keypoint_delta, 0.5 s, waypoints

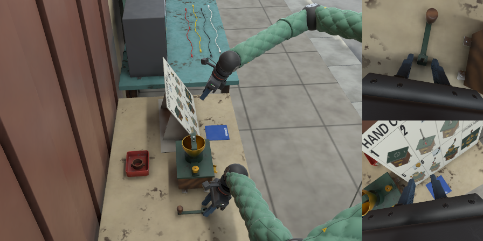R 74 961 1341, -47 87 16, 32 0 95, 36. L 61 1197 908, -51 86 -2, -4 0 100, 42. Camera 1220, -2 64 77, 100 3 0

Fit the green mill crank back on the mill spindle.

R499499501503501499503502499 L496506500501500470499500530
